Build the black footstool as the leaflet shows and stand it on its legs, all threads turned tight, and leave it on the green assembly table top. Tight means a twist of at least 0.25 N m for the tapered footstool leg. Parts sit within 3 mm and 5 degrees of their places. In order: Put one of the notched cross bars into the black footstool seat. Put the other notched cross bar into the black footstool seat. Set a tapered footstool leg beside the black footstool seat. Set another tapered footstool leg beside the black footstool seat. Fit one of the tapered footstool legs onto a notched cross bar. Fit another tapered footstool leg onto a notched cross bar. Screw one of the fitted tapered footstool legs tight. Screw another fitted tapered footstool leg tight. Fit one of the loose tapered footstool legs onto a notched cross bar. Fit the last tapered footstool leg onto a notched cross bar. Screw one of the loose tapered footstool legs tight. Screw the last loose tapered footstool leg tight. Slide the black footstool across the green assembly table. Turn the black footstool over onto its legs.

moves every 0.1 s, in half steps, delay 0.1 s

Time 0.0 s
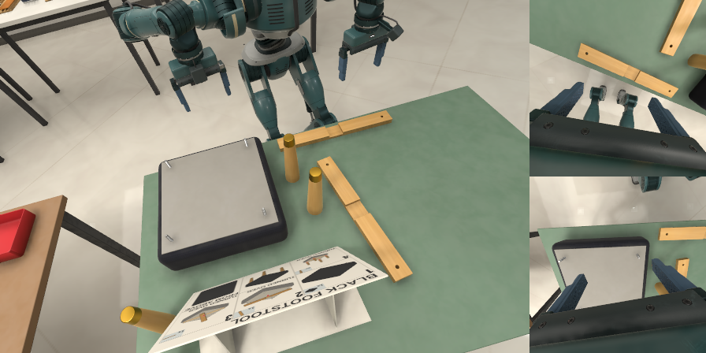C555 R443621397499600500592500540110e391585448 L553633425500600500409500459110e599588484

hold
R500496500 L500496500
R500484500e500484500 L500484500e500484500
R500468500e500466500 L500468500e500466500
R500454500e500456500 L500454500e500456500
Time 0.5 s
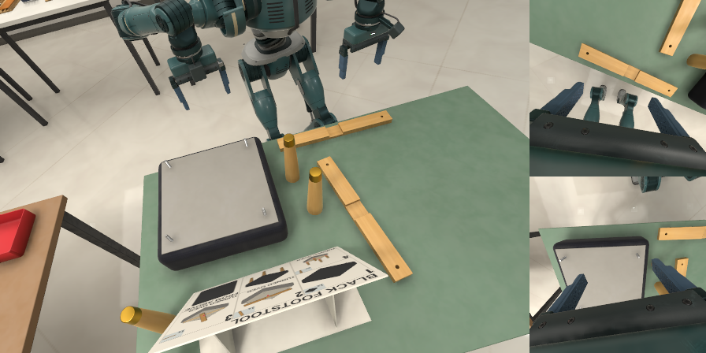C555 R443618397499600500592500540110e391583448 L553630425500600500409500459110e599587484

R500446500e501454499 L500446500e497454500
R500452500e501456499 L500452500e499456499
R500458500e500458500 L500458500e500458500
R500460500e500458500 L500460500e500458500
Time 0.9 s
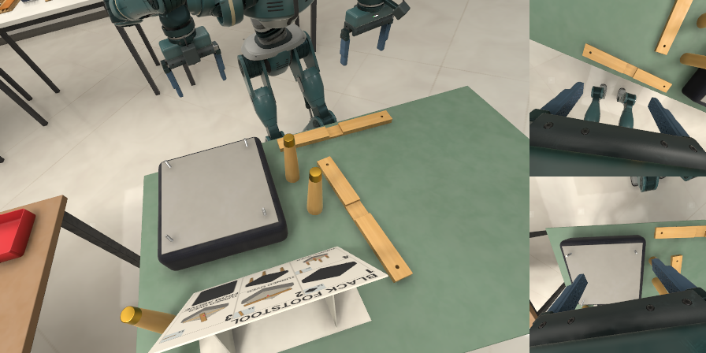C555 R443607397499600500592501540110e392573448 L553619425500600500409500459110e599577484

R500458500e500458500 L500458500e500458500
R500458500e500458500 L500460500e500458500
R500464500e499460501 L500464500e500460500
R500476500e497466500 L500476500e503468500
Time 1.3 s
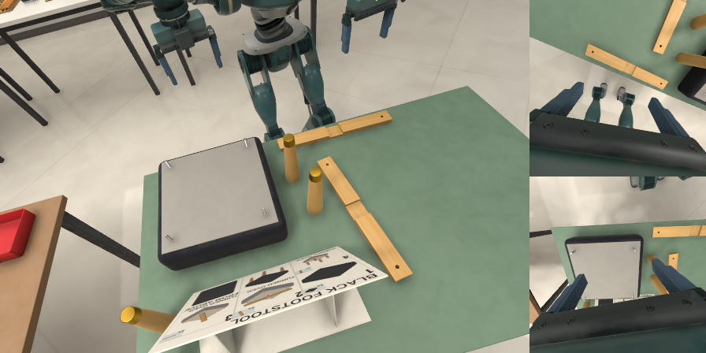C555 R443598397499600500592501540110e391564448 L553610425500600500409500459110e599568484

hold
R500500500 L500500500
hold
hold
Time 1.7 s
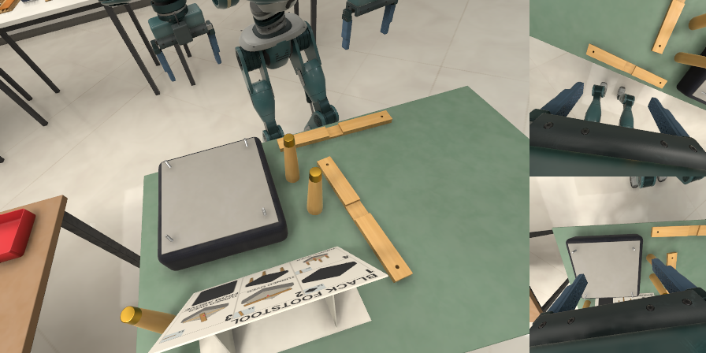C555 R443596397499600500592501540110e391560448 L553609425500600500409500459110e600564483

hold
B501500499
B509502493
B523506483
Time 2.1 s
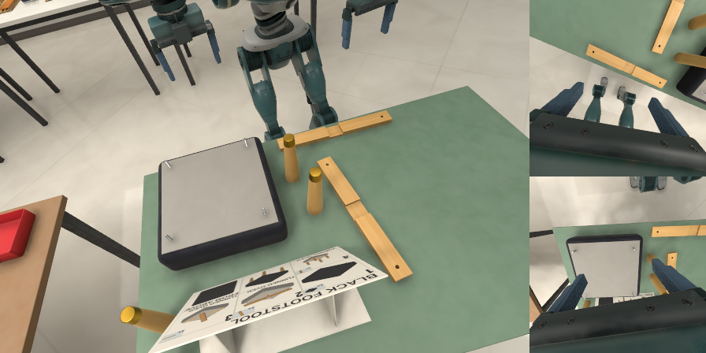C555 R443596397499600500592501540110e391560448 L553608425500600500409500459110e600564483

B538510473
B549512466
B554512462
B554512461
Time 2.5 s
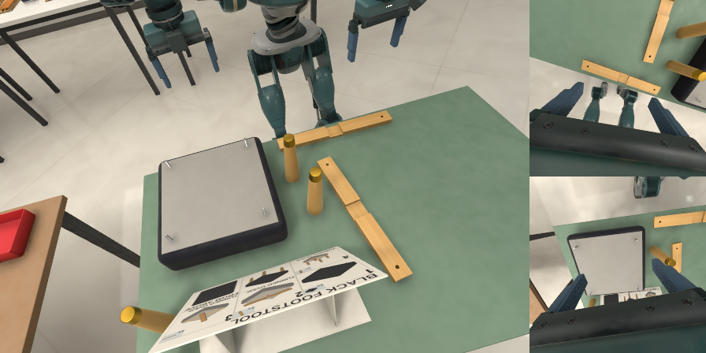C555 R442596387499600500595501532110e394560444 L555608406500600500406500467110e605564464

B549511464
B539509471
B526506481
B511503491
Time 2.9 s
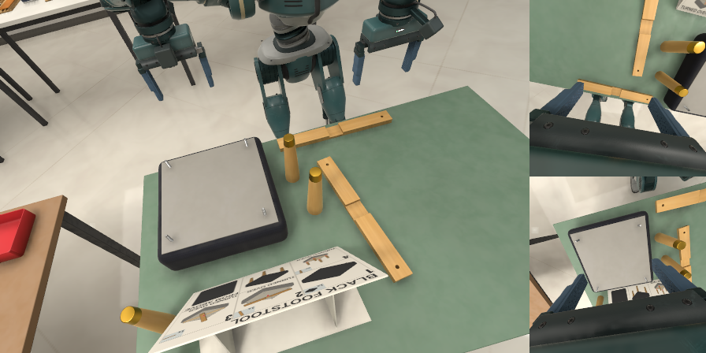C555 R440596376499600501597501522110e398560437 L553609383500600500403500477110e610564434

hold
hold
hold
hold
